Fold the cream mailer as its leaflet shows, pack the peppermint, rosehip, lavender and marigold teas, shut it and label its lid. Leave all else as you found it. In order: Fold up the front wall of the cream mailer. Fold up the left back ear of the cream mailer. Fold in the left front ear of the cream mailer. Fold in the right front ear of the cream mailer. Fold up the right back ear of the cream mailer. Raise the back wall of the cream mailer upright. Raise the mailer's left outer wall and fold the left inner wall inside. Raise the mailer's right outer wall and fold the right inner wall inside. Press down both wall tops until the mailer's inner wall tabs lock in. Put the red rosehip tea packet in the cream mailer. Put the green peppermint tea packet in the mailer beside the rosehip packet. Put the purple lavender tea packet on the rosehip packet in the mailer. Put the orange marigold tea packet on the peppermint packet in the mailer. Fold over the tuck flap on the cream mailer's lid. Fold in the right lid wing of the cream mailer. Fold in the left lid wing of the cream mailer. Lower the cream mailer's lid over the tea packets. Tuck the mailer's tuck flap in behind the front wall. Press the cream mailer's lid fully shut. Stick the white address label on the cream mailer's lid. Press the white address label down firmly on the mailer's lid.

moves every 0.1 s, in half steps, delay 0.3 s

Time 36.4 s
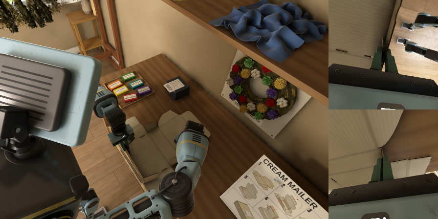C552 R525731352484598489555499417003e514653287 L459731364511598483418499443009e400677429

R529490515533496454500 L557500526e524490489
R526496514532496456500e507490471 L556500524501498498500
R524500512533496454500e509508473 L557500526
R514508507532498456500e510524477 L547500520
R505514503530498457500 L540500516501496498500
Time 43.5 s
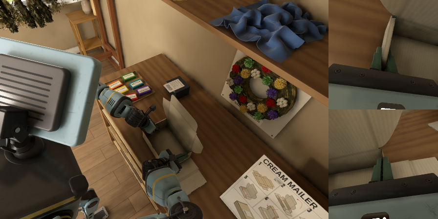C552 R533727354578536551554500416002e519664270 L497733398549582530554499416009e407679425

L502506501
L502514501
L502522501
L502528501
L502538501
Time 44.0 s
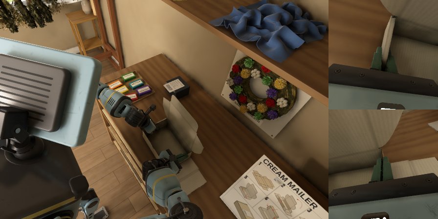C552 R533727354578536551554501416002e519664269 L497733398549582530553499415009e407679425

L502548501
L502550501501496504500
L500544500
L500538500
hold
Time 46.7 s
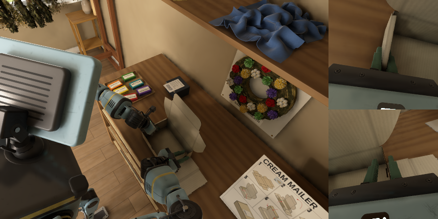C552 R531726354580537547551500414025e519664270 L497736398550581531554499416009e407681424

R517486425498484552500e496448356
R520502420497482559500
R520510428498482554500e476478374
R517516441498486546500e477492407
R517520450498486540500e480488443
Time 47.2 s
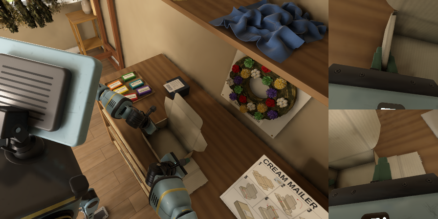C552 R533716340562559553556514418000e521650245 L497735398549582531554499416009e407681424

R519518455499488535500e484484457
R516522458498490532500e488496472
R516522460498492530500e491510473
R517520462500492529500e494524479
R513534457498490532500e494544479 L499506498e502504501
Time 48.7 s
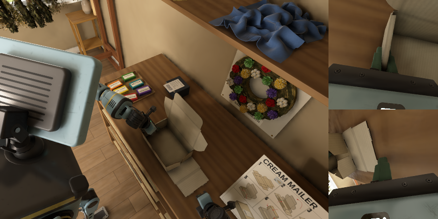C552 R544737308484580557545558432000e514661218 L497736398549582531555500416009e407680424

hold
R501500502
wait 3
R503500505 L499502502491500496500
R507500511 L497502503483500492500
R508502512 L497502503480500489500
R504502515 L497502503481500491500
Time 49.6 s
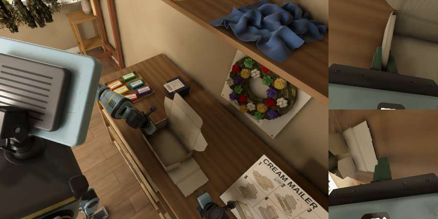C552 R544737308484580557545558432000e515661218 L497736398549582531555500416009e407680424

R485500537502500501500 L499502502488500493500
R465496561505500503500e513496532 L498502501496500499500
R455490570505500505500e514490536 L500502500501500502500
R458480565505500503510 L500502500503500505500
R467474554 L499502498508500508500
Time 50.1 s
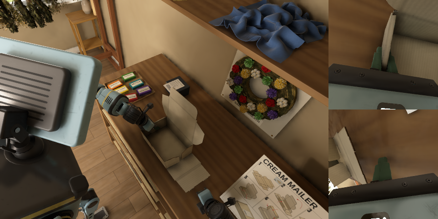C552 R544737313483580558545558432000e516661222 L497735399556580520553483417009e400683427

R475470546501502496540 L501504498513500509500
R485464537499506490540 L501504498513500511500
R494458533500510484540 L501504498513500511500
R498458540501514479537 L501504498508500508500
R497460551504516476500e504448536 L499504498506500507500
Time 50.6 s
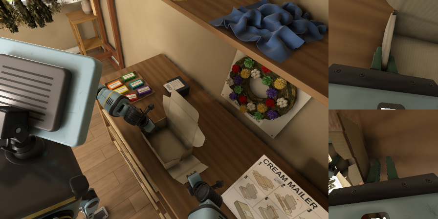C552 R535733328482578560544561434016e519658230 L497735399553581524554489417009e403682426

R490468556508514477500e503456543
R487480558509512481500e505482540 L498504501
R484496554508512485500e507516535
R482504557509512487495e508534537 Le506492498
R484514554507510486500
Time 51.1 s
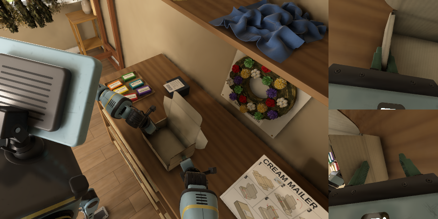C552 R532722341505578563547554430074e520645237 L497736398549582531555498416009e407681424

R488522547503508487500
R494534531494506485500
R499538519482506480484
R503540505471504477500
R509544494460502474484e495484574
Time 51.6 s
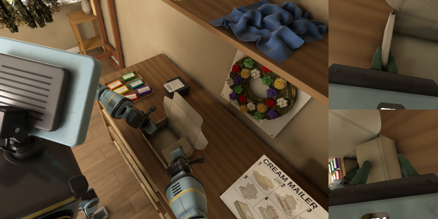C552 R528723353520573566548551429068e521652247 L497736399548582532556500417009e407680424

R511546487452502469500e490478586
R509540487452502469460e485482589
R511522487465502478500
R508510490483500492500
R505504495
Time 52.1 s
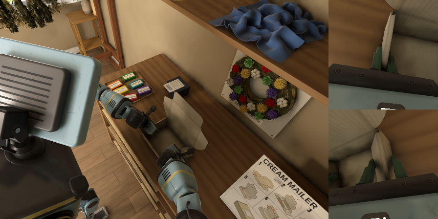C552 R528732355540580544555518418040e521651265 L497736399548582532556500417009e407681424

R504502493
R503500495
R501498498
R503494497
hold
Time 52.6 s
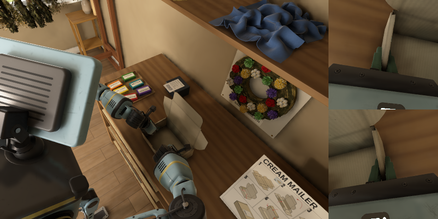C552 R530734353548582533556501417009e519649271 L497736399548582532556500417009e407681424

R502502499
R502510499
R502518499
R502524499
R502534499
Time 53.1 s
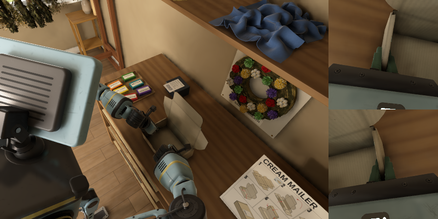C552 R530734353548582532556500417009e519649271 L497736398548582531555499417009e407681424

R501546498
R501548498
R501542498
hold
hold
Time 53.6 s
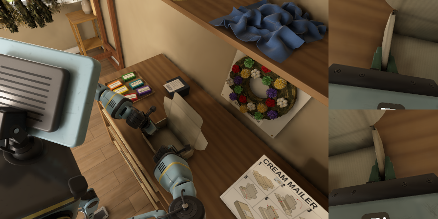C552 R530735353548581533556500417010e519651271 L497736398548582532556500417009e408681424

L502514499
R501532498499502502510 L501526498501504502510
R502534499499502502505 L500532500501504502505
R504528499e498510509 L501530502500502500500
R504528501501502498500 L501530504
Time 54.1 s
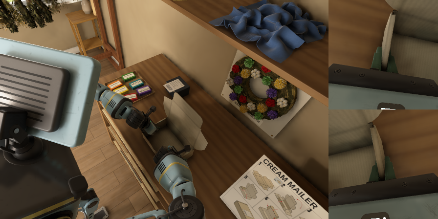C552 R530737353548582532556500417011e519652271 L497736398548582532556500417011e408681424

R504530501 L501532504
hold
hold
L502510506504500499496
R506528500 L502494506506500498505
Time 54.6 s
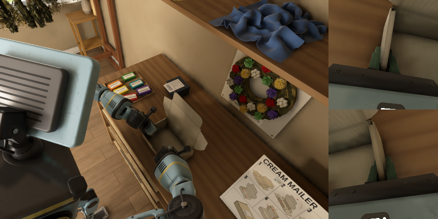C552 R529738353546583532556501417014e519651272 L497737398548583529554499416015e408682423

L502492506
L505494503503500495505
L504496501
L504496501501502498505
hold
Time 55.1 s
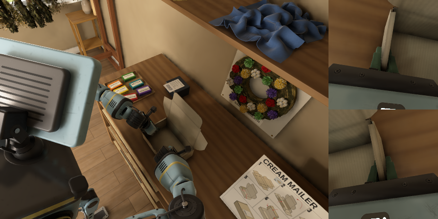C552 R529738353545583532556501417014e519651272 L497737398547583531555500416010e408681423

L504500501
L504510501
L504522501
L502530501e499508496
L502540501e499510496
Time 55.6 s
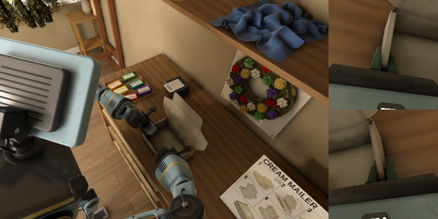C552 R529738353545583532556501417014e519651271 L497736398547583531555500417010e408681423

L502540499
hold
L502538499
hold
hold
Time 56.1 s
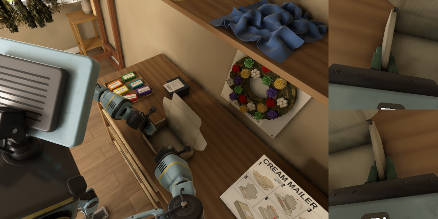C552 R529738353546583532556501417014e519651272 L497737398547582532556500417010e408681423

R506514500501502496506 L502520501500504500510
R504498499501502496540 L500502500500504500540
R502468493501502496540 L496470501500502500540
R497438488499500498500e501458479 L488438501500500500528
R487414476498500507500e499438465 L473412499495500505500
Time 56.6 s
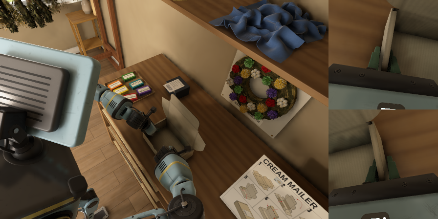C552 R529738352545584531556501417027e519651272 L497738398546583530555500416025e408681423

R484408463495500514540e499434449 L459408501489500511540e478444525
R487410445496500524540e498440422 L445410511481502513540e459444532
R491422430496498532536 L433420520471502516537
R495430414498496540500 L420430532463502518500
R499438413499496542500 L421438536462502519500
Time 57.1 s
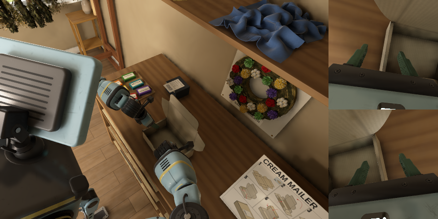C552 R528721347542586529555501417074e519639263 L491721398543586526554499416073e405672428

R501464444500498529500 L446464523475502513500
R501490479 L482488509
L499502502
R500504500501500502500 L501502502498500501500
hold
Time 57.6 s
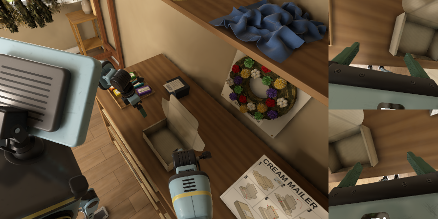C552 R527703328513595529555517418110e517634237 L473703405531595500553483417110e387664436

R500500500
hold
hold
hold
L500502500
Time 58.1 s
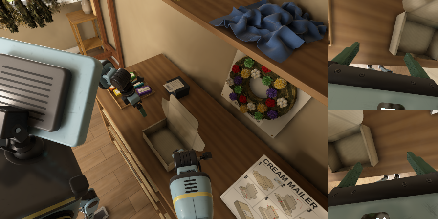C552 R527703328512595529554518418110e517634237 L473703405531595500553482417110e387664436

hold
R502502499 L500504500
R501504498
hold
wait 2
R509496471508500506500 L481518546503508510465
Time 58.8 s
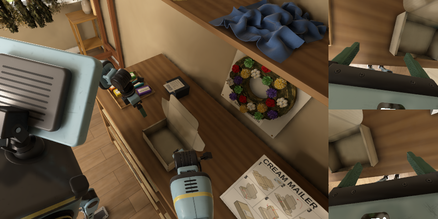C552 R527704328512595529554518418110e517634237 L473703405531595499553482417110e387664436

R519490441518498512500 L463536593503514518500
R524488427523498517500e473536391 L454542612502518522500e459498509
R522488434523498515500e468530405 L454540612502518522500
R514492459515500508500e478520442 L452540614503518520500
R505498486505500503500e492510479 L454540612503518520500
L454538614504518522500
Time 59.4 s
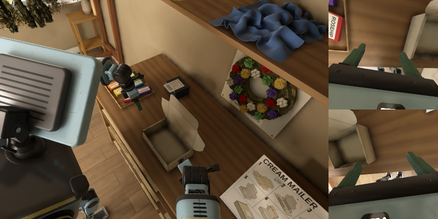C552 R530702318505592539553530421110e514640221 L467709420521598499547489413077e381665437

L458542605502518522500
R500500500 L476524563501512512500
L491506521
hold
hold
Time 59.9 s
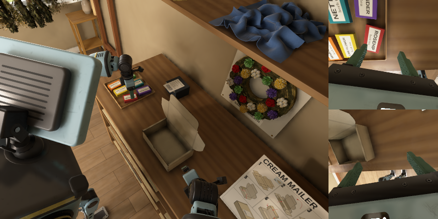C552 R532701313501589545552538424110e511642214 L456719448503600499535498406075e379665437

hold
hold
L502500499
L502498499
hold
hold
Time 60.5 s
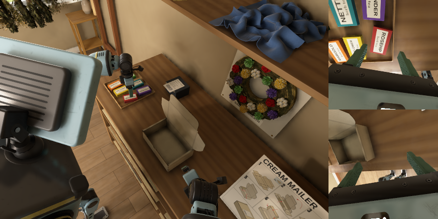C552 R532701313501589545552538423110e511642214 L454720453500600499532499405075e379665437

hold
L497528505500500500494
L494554510
L494562510500502500500
L496554507500502500495
R500500500 L497544503
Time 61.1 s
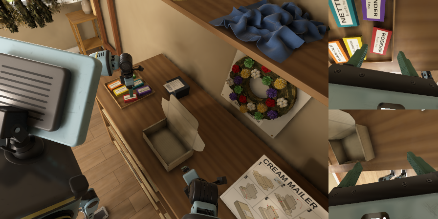C552 R532701313501589545552538423110e511642214 L454722454500600500532500405069e379666437

L498534501500500500495
L499520498
hold
hold
L500500500500500500495
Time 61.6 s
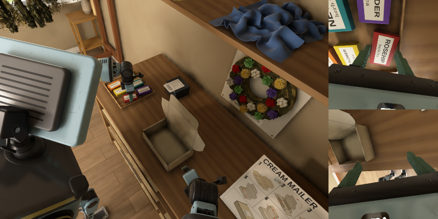C552 R532701313501589545552538423110e511642214 L453735455500600499531499405059e379671436

hold
L500502500500500500495
hold
L500498500500500500495
L500482500500500500504
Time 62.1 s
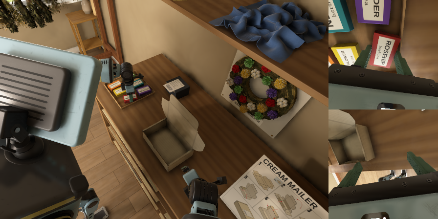C552 R532701313501589545552538423110e511642214 L453736455500600499531499405055e379672436

L500462500
L500452500
L500456500e499476504
L500472500
hold
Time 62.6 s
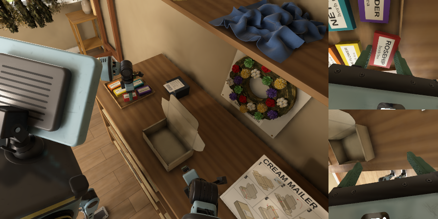C552 R532701313501589545552538423110e511642214 L453731455500600499531500405054e379671437

hold
hold
L525492454500496500500
L548484408502494499500
L559478389502492499500
L561476388500492500500e557496489
